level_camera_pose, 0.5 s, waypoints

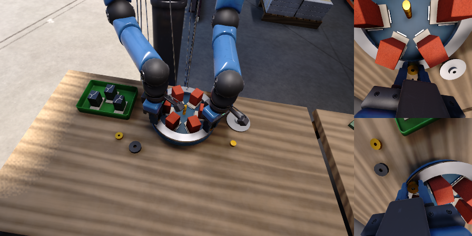R -33 579 379, -1 100 0, 35 0 94, 29. L 171 578 351, 0 100 0, 79 0 61, 30. Base. Camera 673, 7 83 55, 100 -8 0
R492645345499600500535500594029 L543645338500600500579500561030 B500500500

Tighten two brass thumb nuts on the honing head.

R492645344499600500545500589017 L543645338500600500582500557017
